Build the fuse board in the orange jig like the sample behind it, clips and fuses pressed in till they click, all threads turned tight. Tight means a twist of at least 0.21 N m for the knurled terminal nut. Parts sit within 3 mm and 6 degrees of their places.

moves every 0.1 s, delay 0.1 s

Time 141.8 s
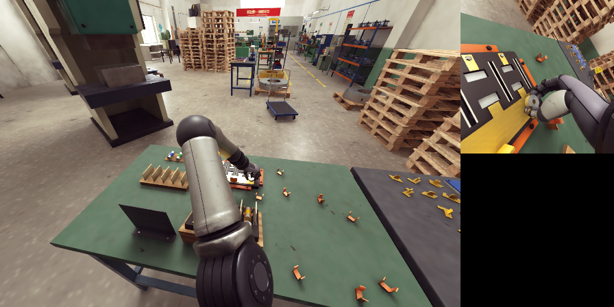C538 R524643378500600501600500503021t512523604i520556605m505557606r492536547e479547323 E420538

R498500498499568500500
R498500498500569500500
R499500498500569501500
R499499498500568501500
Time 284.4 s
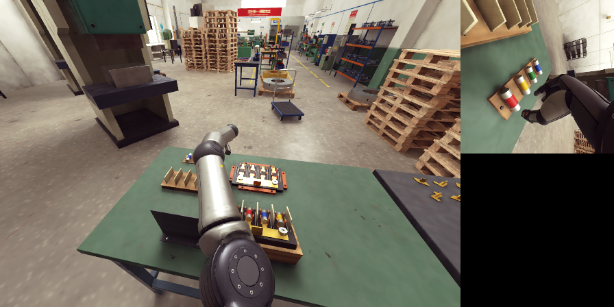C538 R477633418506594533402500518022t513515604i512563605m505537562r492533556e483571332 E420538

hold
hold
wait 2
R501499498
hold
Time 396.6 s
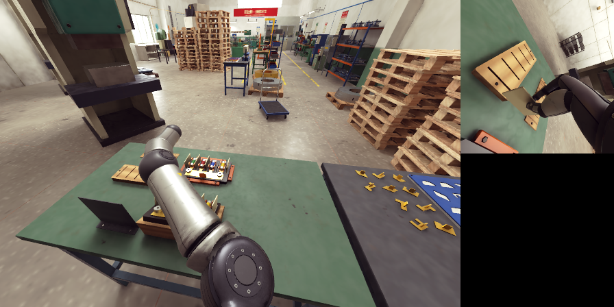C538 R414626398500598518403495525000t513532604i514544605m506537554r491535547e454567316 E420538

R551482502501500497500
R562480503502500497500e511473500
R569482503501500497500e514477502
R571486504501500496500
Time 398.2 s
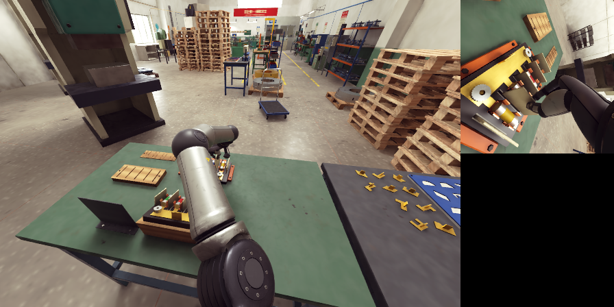C538 R480630402512597522404506526000t513532604i514544605m506537554r491535547e473557325 E420538

hold
hold
hold
R498499499
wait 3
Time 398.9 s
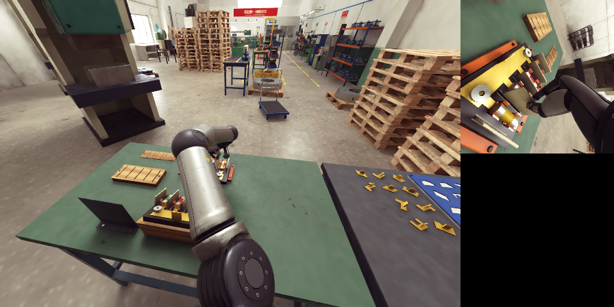C538 R479630402512597522404506526000t513532604i514544605m506537554r491535547e473558325 E420538

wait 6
R499501497502500500500
R498503496504500500500
R498504496
R499504497
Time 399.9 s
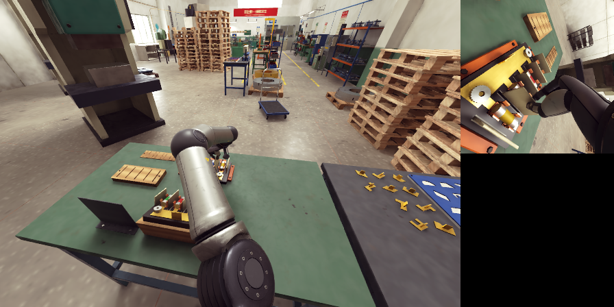C538 R479631402512596524404505526000t513532604i514544605m506537554r491535547e472557325 E420538

R500503498
R500504499
R500504499
R499505498
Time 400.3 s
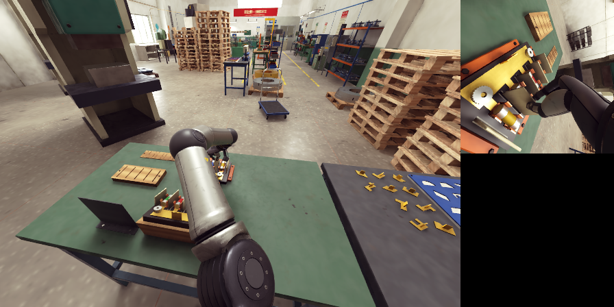C538 R479632402512596526404505526000t513532604i514544605m506537554r491535547e472557325 E420538

hold
R500502498
R501501498499500502500
R503501499498500504500
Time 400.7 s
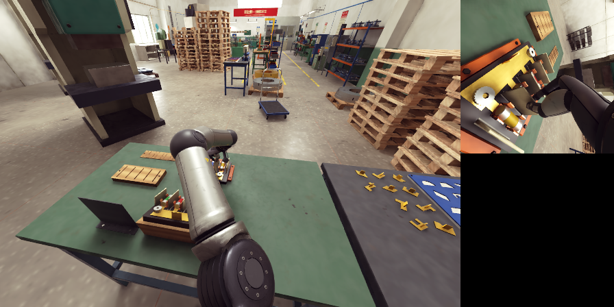C538 R479634401512596526404505526000t513532604i514544605m506537554r491535547e472557325 E420538

R505502501496500508500
R507502502494500511500
R506502502495500509500
hold
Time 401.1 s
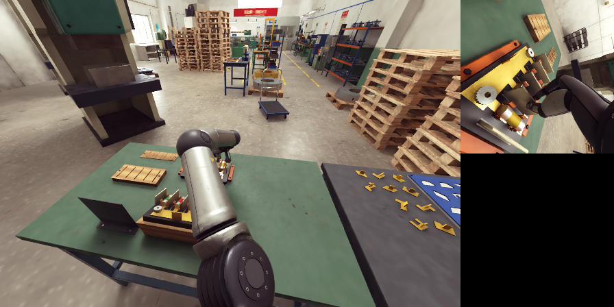C538 R480635402505597522404499526000t513532604i514544605m506537554r491535547e476559327 E420538

hold
hold
hold
hold
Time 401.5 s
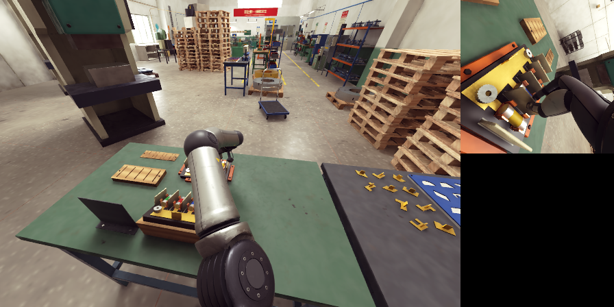C538 R480635402500598519404495526000t513532604i514544605m506537554r491535547e479560328 E420538

R500501500
R500504500
R500506500
R500506499i501493498
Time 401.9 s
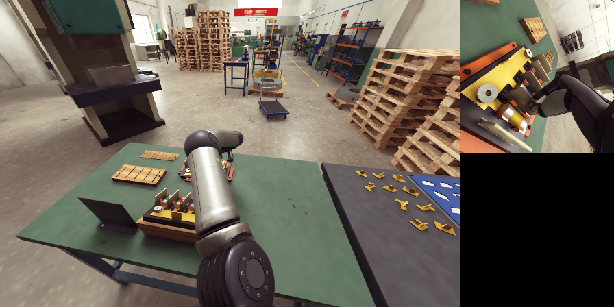C538 R480636402500598519404495526000t513532604i514544605m506537554r491535547e479560329 E420538

R500504499
hold
hold
hold
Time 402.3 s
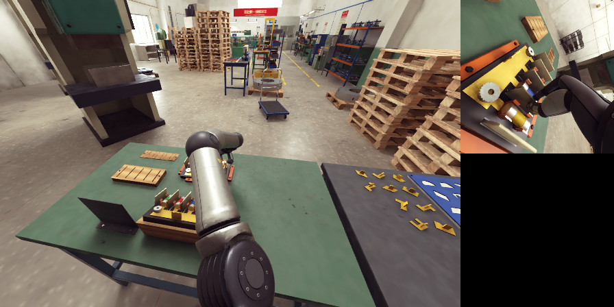C538 R480637402500598519404495526000t513532604i514544606m506537554r491535547e480561329 E420538

Rt501504499i501496499
R499499499t501500500i500501500
R500498499t500499500i500502500
R500496499t500497500i499503500
R500487499t500497499i499505500
R500475499t500493500i498512500m500500502r500499502e495493497
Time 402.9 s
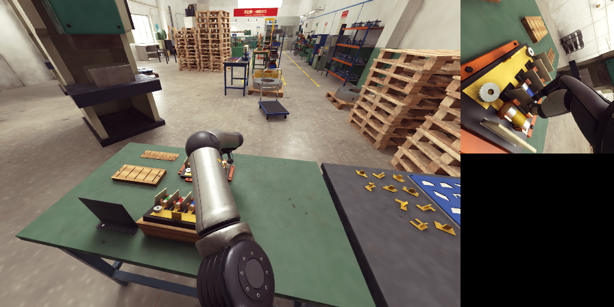C538 R480637402500598519404495526000t513529605i514544606m506537554r491535547e480561329 E420538

R500463499t500491500i499514499m500500505r500499504
R500457498t500495500i499509499m500499506r500499505
R499459499t500499500r500499505
R500466499t500502500m500500502r500499504
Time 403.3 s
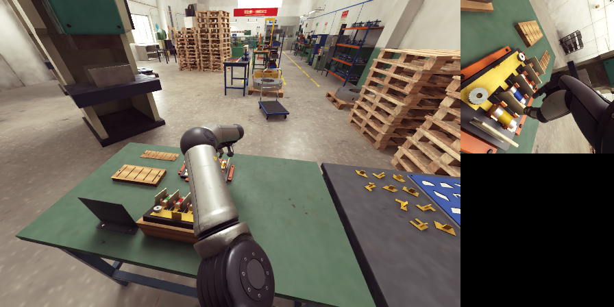C538 R480625402500598520404495526012t513521604i513556605m506537559r491534551e478557327 E420538

R500479499i500499500m500500502r500500503
Rt500501500
Rm499500502
hold
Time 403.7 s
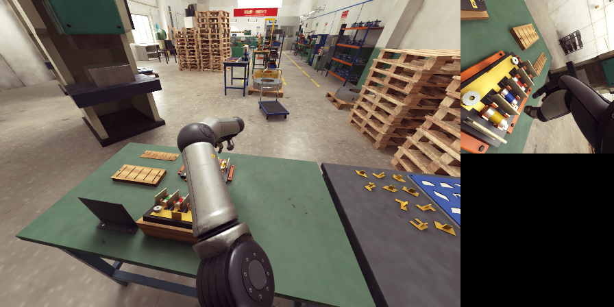C538 R480619402500598519404495526010t513523604i513556605m506536561r491534555e477553325 E420538

hold
hold
Rt500497501i500504501m500500503
Rt500488502i500515502m499503517
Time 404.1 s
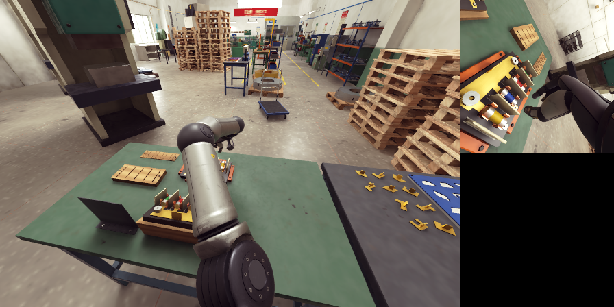C538 R480619402500598519404495526010t513523604i513556606m505536562r491534555e477553325 E420538

Rt500476501i502524501m499521536
Rt500472498i505525498m500542538
Rt500478497i505519497m501549524
Rm501532506
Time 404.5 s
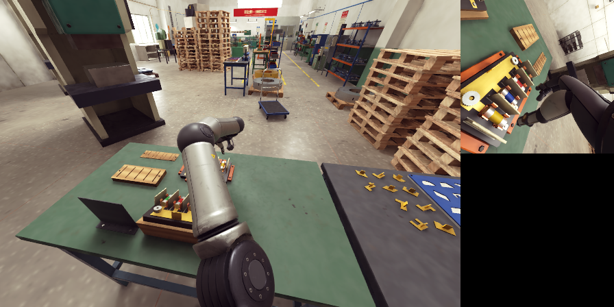C538 R480619402500598519404495526063t512498605i516582606m504564603r491534555e477553325 E420538

Ri503505499m501516500
hold
Rm500503500
hold
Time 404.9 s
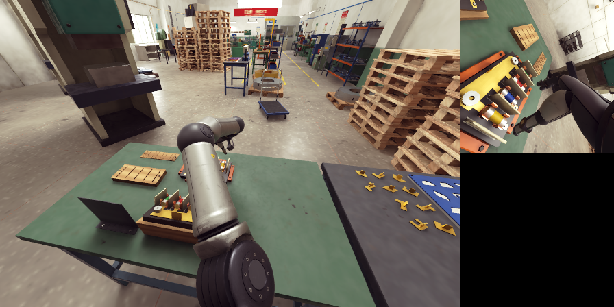C538 R480619402500598519404495526081t512490603i519588605m505589605r491534555e477553325 E420538

R500499498500503500500t500510501i500494500m500494500
R500500497499511500500t500516501i500488500m500488500
R500501495498522501500i500489500m500488500e482494490
R500503492498532501500t500511500i500489500m500488500e474491484
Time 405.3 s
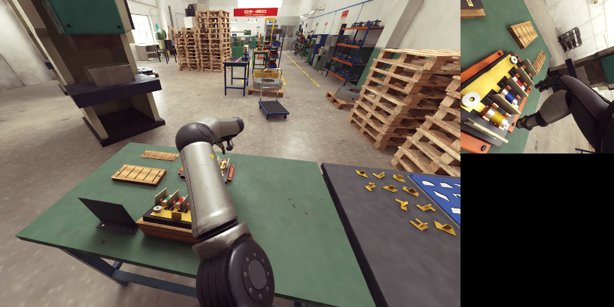C538 R480619402501598519406495532065t513501605i519578605m505581605r491534555e476553325 E420538

R501504491498538501500t500513500i500488500m500488500e469492480
R501505490497542501500t500507500i500488500m500488500
R502504490497543501500t500506500i500495500m500495500
R502505490497543501500t500504500i500496500m500495500
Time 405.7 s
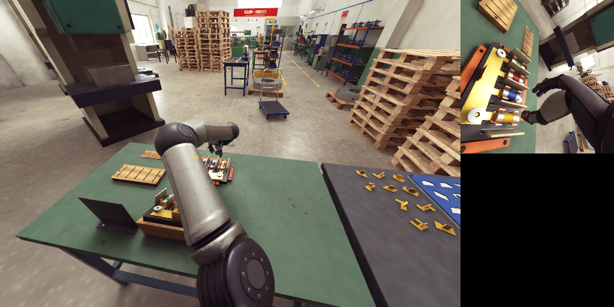C538 R481621399507599514428495569040t512513605i520564605m505566605r491534555e467550319 E420538

R502504491498543502500t501508499i500496499m500496499
R502505491498542502500t500499500i500499500m500499500e472507480
R502504491499543502500t501509498i500495499m500495499e473511482
R503505491499543502500t500498500i500501500m500499500e473515482
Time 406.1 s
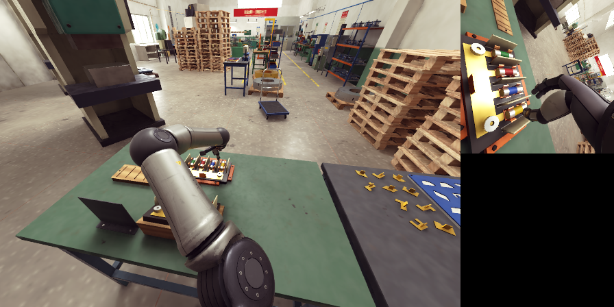C538 R482622396510599506469497595032t513517604i520562605m505563605r491534555e458549312 E420538

R502504491499543503500e473521483
R503504490500543503500e472532485
R503504491500543503500e473540486
R503505491501543503500e476547488
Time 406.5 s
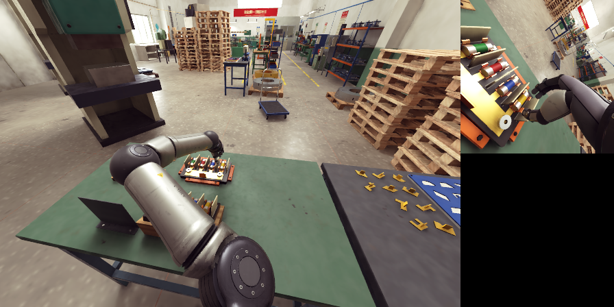C538 R483624393509600500518498598032t513517604i520562605m505562605r491534555e449556306 E420538

R503505491501544503500e482548491
R503505490501544503500e489547497
R503504490502544503500e495539500
R503504490502544503500e500533504
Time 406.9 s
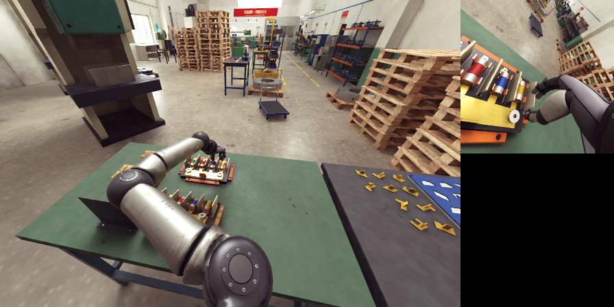C538 R484626390505600497562499578033t513516604i520562605m505562605r491534555e442571303 E420538

R503504490503544503500e504527507
R504504490503543502500e507523510
R504505490503541502500e510519514
R503507492502534501500
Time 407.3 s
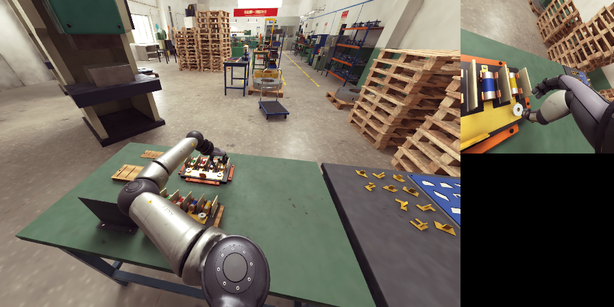C538 R484628388501600499592499539033t513516604i520562605m505562605r491534555e442581304 E420538

R502507493502525501500
R501506496501515501500
hold
hold
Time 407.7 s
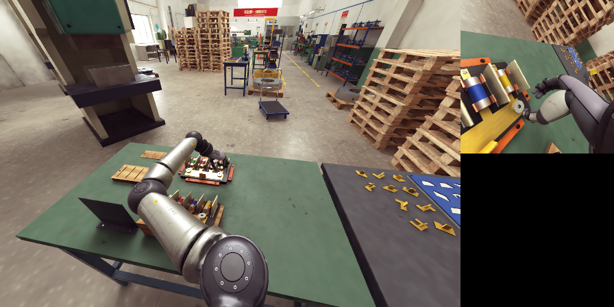C538 R485630386500600500599500512033t513516604i520562605m505562605r491534555e445585307 E420538

hold
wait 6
R500512498
R499525497
R499534498
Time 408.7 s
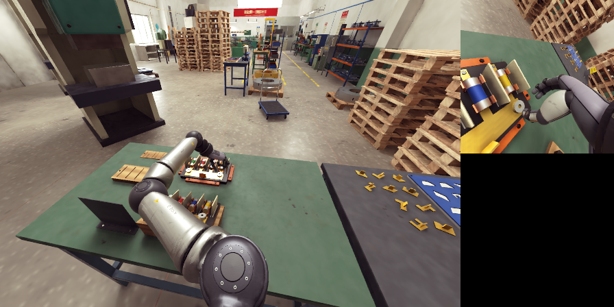C538 R485631386500600500599500511033t513516604i520562605m505562605r491534555e445585308 E420538

R499533499
R500523499
hold
hold
